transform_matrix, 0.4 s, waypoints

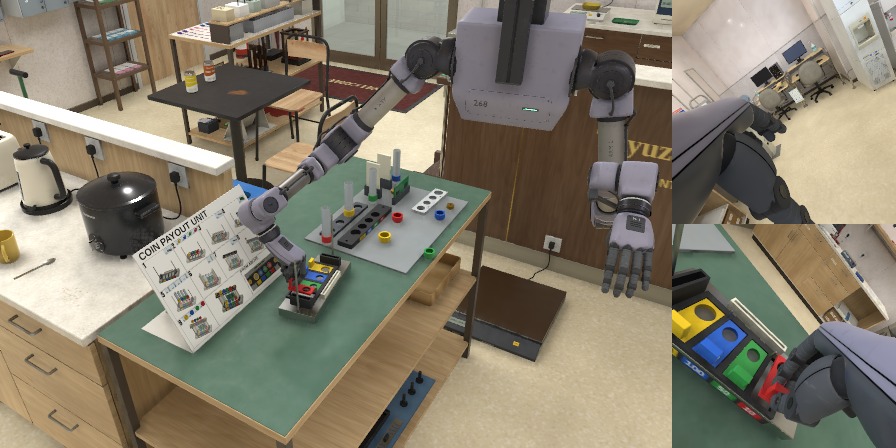R 375 -487 81, 12 -1 -99, -7 100 -2, 4, tips 14 37 124, 21 56 125, 5 56 125, -12 43 56, -28 41 51. L 471 294 367, 34 -3 -94, -94 -3 -33, 96, tips 15 12 123, 26 -105 124, 5 -106 125, -16 -106 122, -40 -102 103. Base. Camera 1554 185 1116, -77 -35 -53, -40 92 -3
right matrix: -0.990 -0.070 0.120 0.375 -0.071 0.997 -0.009 -0.487 -0.119 -0.018 -0.993 0.081; gripper: 0.004; thumb: 0.014 0.037 0.124; index: 0.021 0.056 0.125; middle: 0.005 0.056 0.125; ring: -0.012 0.043 0.056; little: -0.028 0.041 0.051
left matrix: 0.013 -0.942 0.335 0.471 -0.999 -0.026 -0.034 0.294 0.041 -0.335 -0.941 0.367; gripper: 0.096; thumb: 0.015 0.012 0.123; index: 0.026 -0.105 0.124; middle: 0.005 -0.106 0.125; ring: -0.016 -0.106 0.122; little: -0.040 -0.102 0.103
base: 0.000 0.000 0.000

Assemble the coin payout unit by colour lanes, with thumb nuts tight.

right matrix: -0.991 -0.061 0.120 0.375 -0.063 0.998 -0.012 -0.488 -0.119 -0.019 -0.993 0.079; gripper: 0.000; thumb: 0.018 0.065 0.111; index: 0.020 0.040 0.118; middle: 0.005 0.043 0.118; little: -0.027 0.040 0.052
left matrix: 0.013 -0.942 0.335 0.470 -0.999 -0.026 -0.034 0.293 0.041 -0.335 -0.941 0.367
